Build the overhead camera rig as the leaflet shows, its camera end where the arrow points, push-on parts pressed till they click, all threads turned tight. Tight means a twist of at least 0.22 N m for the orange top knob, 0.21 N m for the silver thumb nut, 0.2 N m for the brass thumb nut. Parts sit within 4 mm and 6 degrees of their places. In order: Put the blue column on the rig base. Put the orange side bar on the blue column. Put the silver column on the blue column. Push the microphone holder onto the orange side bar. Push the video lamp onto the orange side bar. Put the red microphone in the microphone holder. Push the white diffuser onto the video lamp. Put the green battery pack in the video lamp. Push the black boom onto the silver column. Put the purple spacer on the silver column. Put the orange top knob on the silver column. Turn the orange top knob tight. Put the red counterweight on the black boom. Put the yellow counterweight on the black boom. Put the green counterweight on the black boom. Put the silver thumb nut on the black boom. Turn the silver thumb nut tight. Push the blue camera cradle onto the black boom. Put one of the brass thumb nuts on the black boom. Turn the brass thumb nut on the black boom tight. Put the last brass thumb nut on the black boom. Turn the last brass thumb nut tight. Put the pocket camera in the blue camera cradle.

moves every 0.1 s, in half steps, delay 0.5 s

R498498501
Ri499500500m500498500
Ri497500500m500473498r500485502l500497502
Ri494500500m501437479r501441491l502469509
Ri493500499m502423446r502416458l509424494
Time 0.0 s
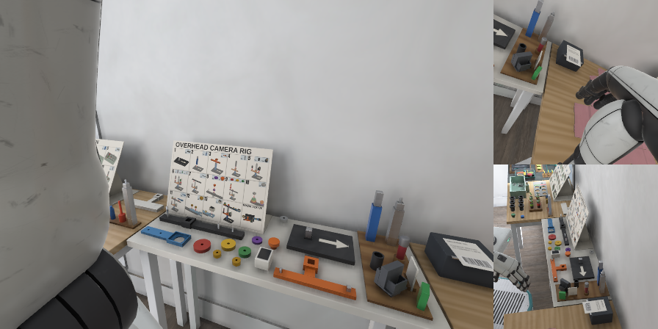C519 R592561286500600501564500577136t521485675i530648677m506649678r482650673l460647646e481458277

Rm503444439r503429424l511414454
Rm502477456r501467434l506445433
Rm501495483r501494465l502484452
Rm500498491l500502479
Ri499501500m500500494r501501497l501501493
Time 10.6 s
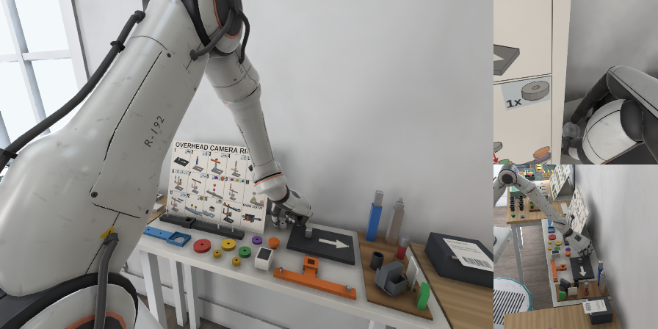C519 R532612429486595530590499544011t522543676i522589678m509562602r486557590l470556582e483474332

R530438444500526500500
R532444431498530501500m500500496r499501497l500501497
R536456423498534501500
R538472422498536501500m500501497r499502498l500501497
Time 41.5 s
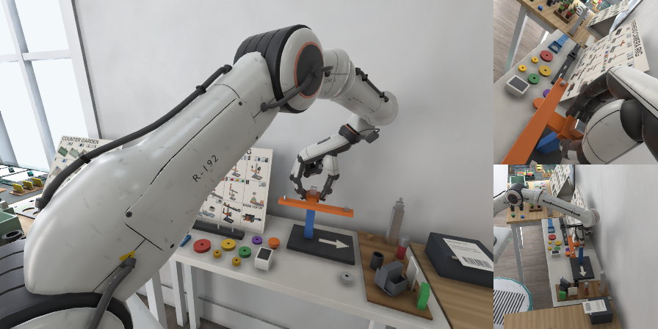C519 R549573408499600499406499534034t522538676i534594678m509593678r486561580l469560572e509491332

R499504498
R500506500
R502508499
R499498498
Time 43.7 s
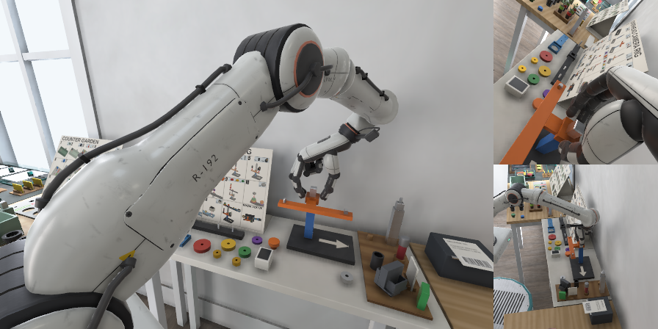C519 R549572408499600499406499533041t522534677i534597678m509596678r486561580l469560572e509491331

R546478477504536505500r500500503
R550492486504536505500r500500503l501500502
R553496489505536503500l501500502
R552498492507536502500r500499502l501500502
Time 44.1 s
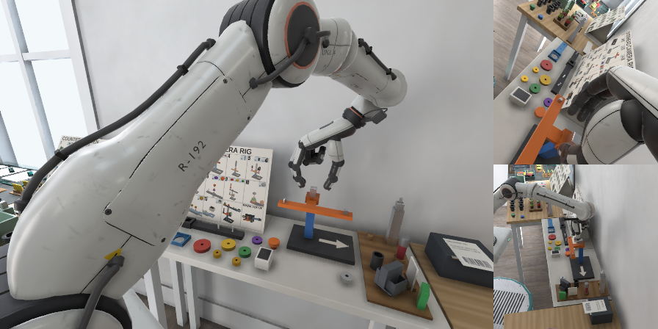C519 R548561403499600500406499534050t521531676i534602678m509602678r486558588l469557579e505482325

R552498492507536502500l500499502
R553498494507536502500
R553500494507536502500
R551500493508538501500l501500501
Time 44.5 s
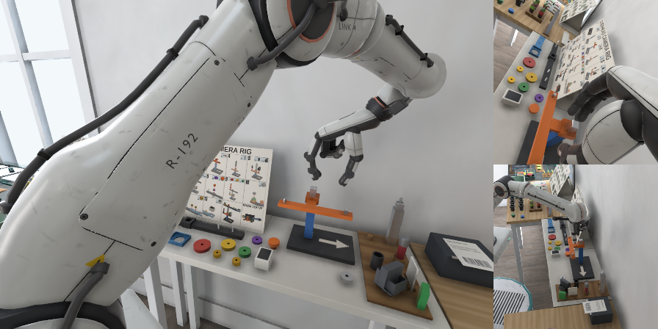C519 R556553396497600504417495555050t521531677i533602678m509602678r486558591l469557581e507479318

R551500493507538499500
R553498494507536499500
R553500496506536501500
R553502496506536501500
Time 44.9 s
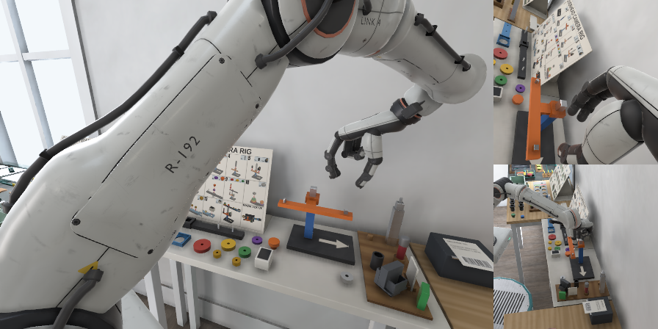C519 R569553395494599509438490577050t521531677i533602678m509602678r486557594l469556584e509479313

R553504499507536499500
R554508504509538498500
R556510507509538498500
R555516512507536499500
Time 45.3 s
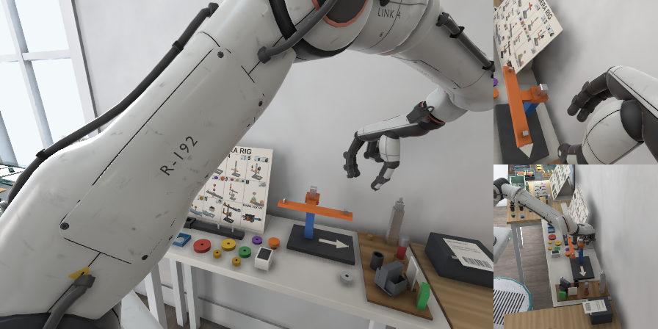C519 R581553394495599514461485591050t521531677i533602678m509602678r486557594l470556585e511478309

R558522518506536498500
R560530524506538495500
R559534530508536494500
R549532527506530495500
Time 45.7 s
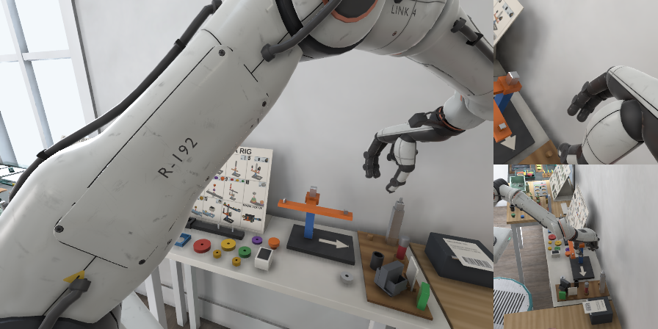C519 R593554394497598519488481597050t521531677i533602678m509602678r486557594l470556585e511478307

R537528522505524496500
R521522514503516495500
R511520507503510495500
R504512505502504496500
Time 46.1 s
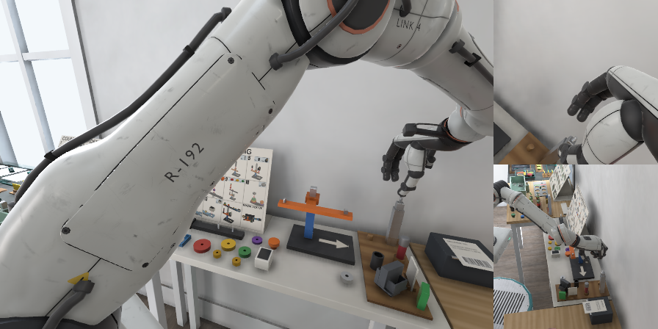C519 R606559398502597523515477596050t521531677i533602678m509602678r486557594l470556585e514480308

R500504503
hold
hold
hold
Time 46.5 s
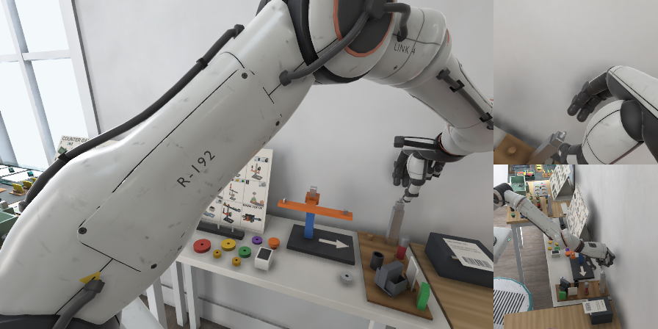C519 R615565402507597525531474592050t521531677i533602678m509602678r486557594l470556585e516483310

hold
hold
hold
hold
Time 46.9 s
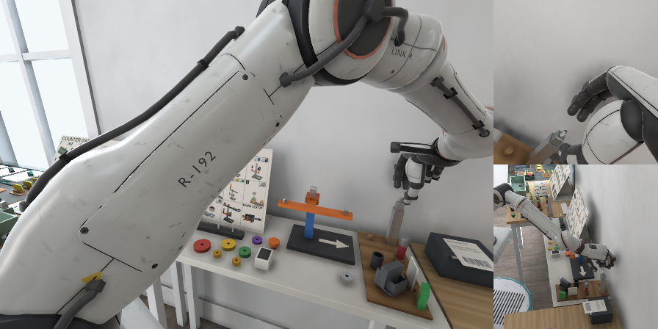C519 R616567403509596525533473591050t521531677i533602678m509602678r486557594l470556585e516483311

R498510501t500505500i500496500m500495500
R498530504
R498558507500502500500i500496500m500495500
R501574507t500503500i500499500m500499500r500500499l500500499
R499562506500502500500t500509498i500496499m500496498r500501497l500500497
R500532503t500501500i500499500m500499500r499500500l500499500
R499512498t500506499i500496500m500496500r500500498l500500499
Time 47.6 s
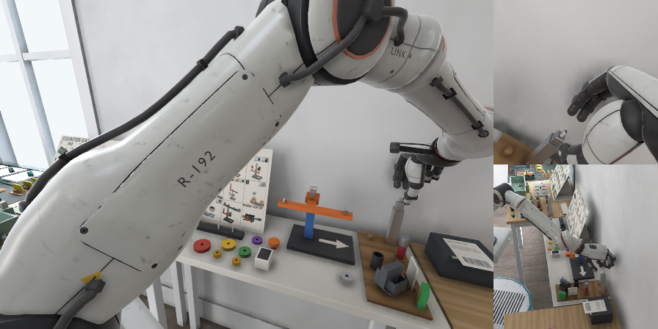C519 R616568404509596525532473591048t521532677i533601678m509601678r486557594l470556585e516483311

R499510498t500496501i500501501m500502501r500500502l500500502
hold
hold
hold
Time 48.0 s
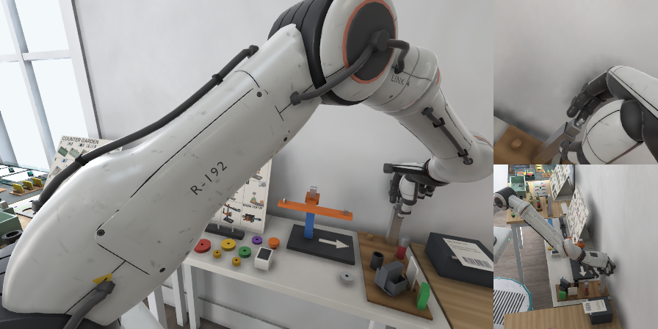C519 R616582405509596525534474590038t522538676i533597678m509596677r486557593l470556584e519488313

Rt500499500
Rt500502500i500497500m500497500
Rt500505500i500494500m500495500
Rt500504500
